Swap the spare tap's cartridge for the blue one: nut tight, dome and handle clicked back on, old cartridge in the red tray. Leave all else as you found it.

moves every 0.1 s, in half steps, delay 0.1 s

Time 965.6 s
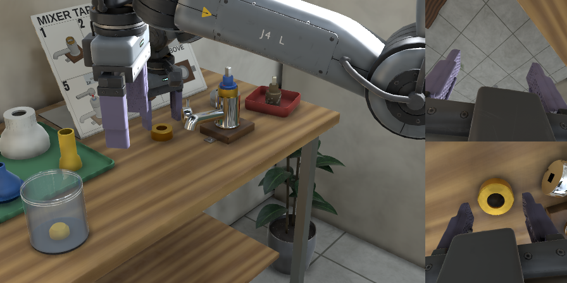C529 R470644533500600500579500561070e543543505 L471584412500600500512500599094e551551374

R498530501
R498520501
R500510500
hold
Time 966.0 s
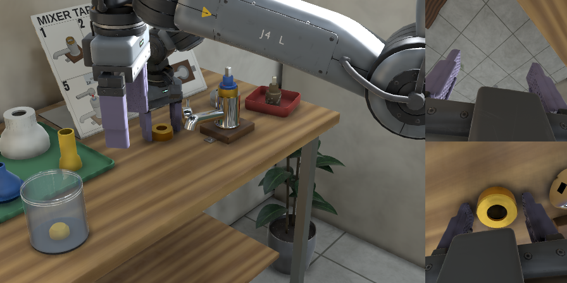C529 R469651533500600500579500562070e535538507 L471584412500600500512500599094e551551374

hold
R500500500500500500469
hold
hold
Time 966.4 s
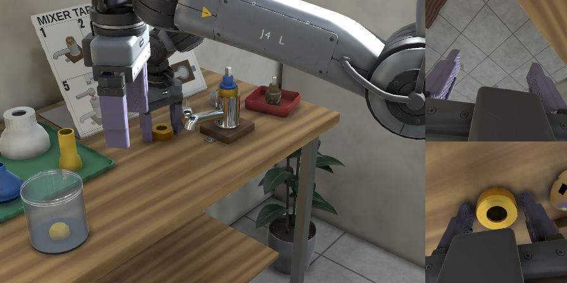C529 R469651533500600500579500562070e534538507 L471584412500600500512500599094e551551374

hold
hold
hold
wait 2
R500484500
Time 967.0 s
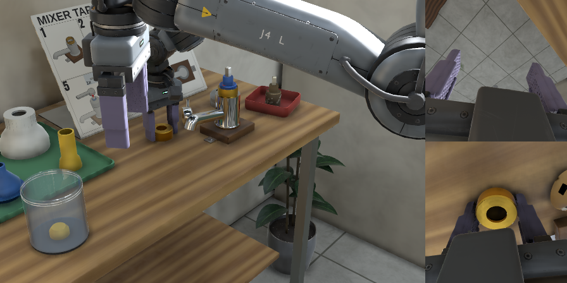C529 R469651533500600500579500562053e534538507 L471584412500600500512500599094e551551374

R500462500
R500438500500496500500
R500414500500492500500
R500402500500486500500
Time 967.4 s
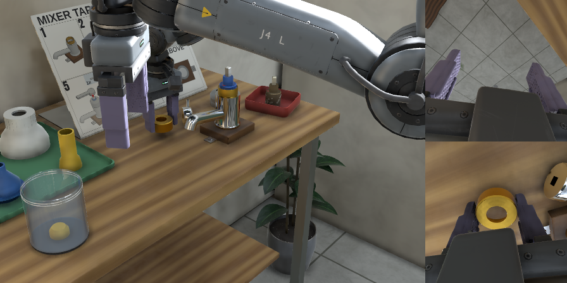C529 R470645533500600500578500562053e543544504 L471584412500600500512500599094e551551374

R500402500498478501500
R498404501498474499500
R500410500499472498500
R507430502500476500500
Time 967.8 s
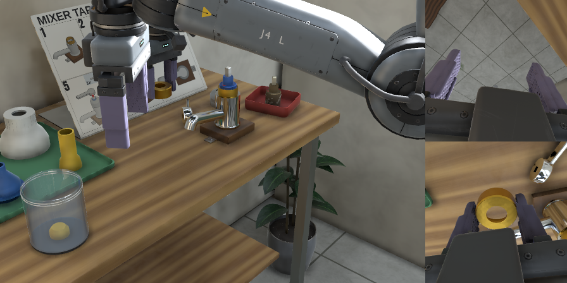C529 R470621533500600500567500574053e553548501 L471584412500600500512500599094e551551374

R522452504500480500500
R548464507499476498500
R574470512499470498500
R592478516500470500500
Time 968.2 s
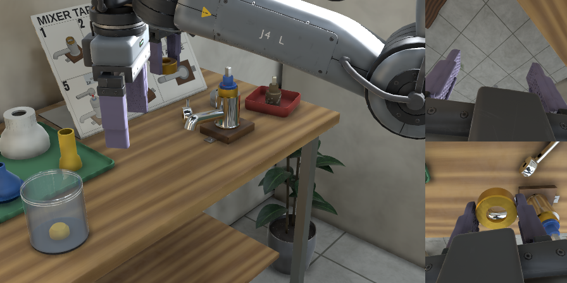C529 R475609534500600500553500585053e558550498 L471584412500600500512500599094e551551374

R597484514500472500500
R597490514499478498500
R594494515499484498500
R574496512500490500500
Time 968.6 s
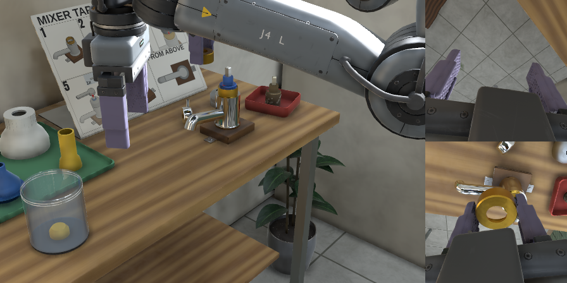C529 R494605537499600500535500594053e572552489 L471584412500600500512500599094e551551374

R550498507500496500500e515500473
R522500504
hold
hold
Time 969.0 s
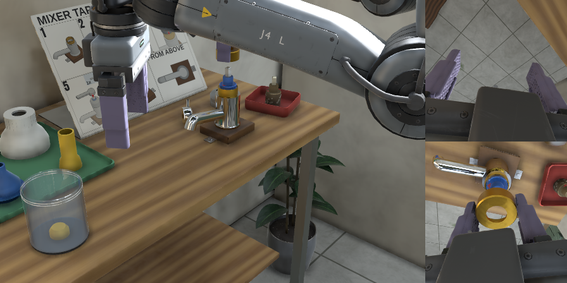C529 R508604539500600500529500596053e576552483 L471584412500600500512500599094e551552374

R500500500
hold
R500510500500496500500
R500522500500490500500
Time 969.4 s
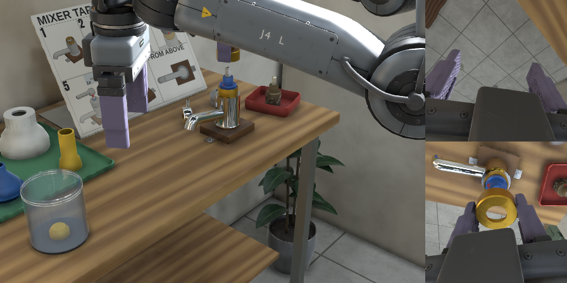C529 R508605539500600500529500596053e576552483 L471584412500600500512500599094e551551374

R500534500500482500500
R500544500500470500500
R500550500500454500500
R500550500500438500500
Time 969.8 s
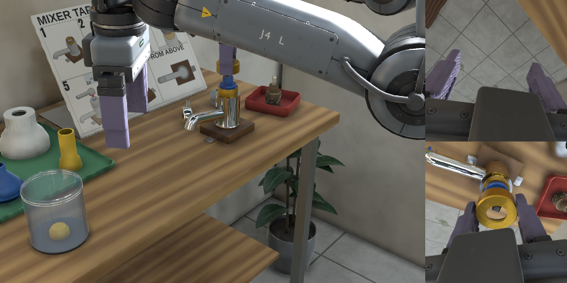C529 R508614539500600500510500599053e578553486 L471584412500600500512500599094e551552374

R500544500501422502500
R500534500501416502500
R501522502500432500500
R498514501500454500500
